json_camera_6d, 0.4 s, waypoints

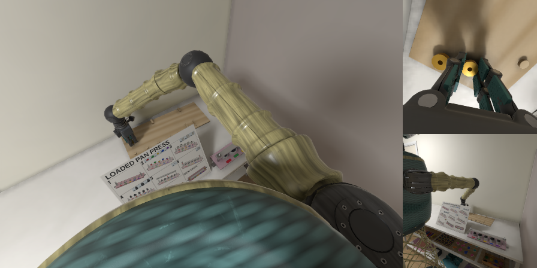R -414 38 984, 0 58 82, 75 54 -39, 25. Base. Head -20 54. Camera 856, 0 -58 -81
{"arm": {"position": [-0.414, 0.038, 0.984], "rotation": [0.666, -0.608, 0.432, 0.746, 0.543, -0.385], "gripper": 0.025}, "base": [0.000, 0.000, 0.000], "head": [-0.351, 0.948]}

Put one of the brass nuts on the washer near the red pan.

{"arm": {"position": [-0.408, 0.033, 0.978], "rotation": [0.666, -0.608, 0.432, 0.746, 0.543, -0.385], "gripper": 0.016}, "base": [0.000, 0.000, 0.000], "head": [-0.353, 0.947]}
